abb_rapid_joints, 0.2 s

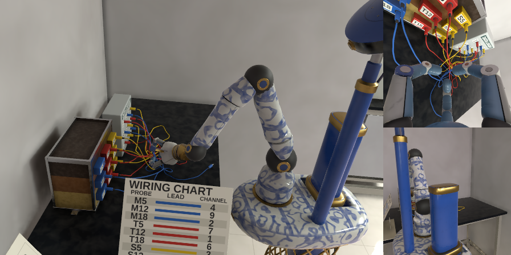R joints 12 18 13 133 73 -48 26, 519 -170 191, 52 -67 -52, -54 -74 41, 24, tips 0 -20 133, 17 10 133, -18 10 132. Torso joints 569. Base. Camera 595 962 990, -16 -85 -50, -99 15 7
MoveAbsJ [11.6,18.4,12.6,132.8,72.8,-48.0,26.4], vmax, fine, tool0;
g_MoveTo 24.3;
Set_thumb [0.0,-20.3,132.7];
Set_index [17.4,9.7,132.7];
Set_middle [-17.7,9.7,132.1];
Set_torso [568.8];
Set_base [0.0,0.0,0.0];

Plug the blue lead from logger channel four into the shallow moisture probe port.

MoveAbsJ [11.2,16.6,12.4,130.9,93.0,-51.6,19.3], vmax, fine, tool0;
g_MoveTo 24.4;
Set_thumb [0.0,-19.8,132.0];
Set_index [17.0,10.2,132.2];
Set_middle [-17.8,9.9,132.2];
